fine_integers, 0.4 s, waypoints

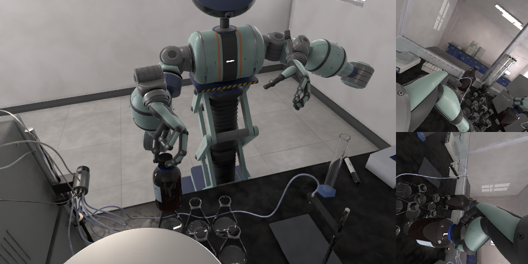R 626 -341 1154, 55 -46 -70, 63 77 -1, 25, tips 16 26 124, 25 69 126, 6 64 124, -10 43 55. L 459 48 1178, 31 -85 -43, -93 -36 3, 96, tips 15 12 123, 21 -106 124, 4 -106 125, -13 -107 122. Camera 1117 -346 1594, -79 15 -60, 23 97 -6
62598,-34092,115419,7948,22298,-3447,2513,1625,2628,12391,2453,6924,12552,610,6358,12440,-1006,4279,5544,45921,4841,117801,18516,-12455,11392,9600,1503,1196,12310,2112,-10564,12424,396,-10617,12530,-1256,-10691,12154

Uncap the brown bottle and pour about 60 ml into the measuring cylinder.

60406,-27743,116071,4647,23055,-1979,1060,1815,5188,11491,2194,5232,12053,610,5458,12140,-998,4115,5707,46840,5028,113990,18522,-12473,11374,9600,1502,1196,12310,2112,-10563,12425,396,-10616,12531,-1256,-10691,12154
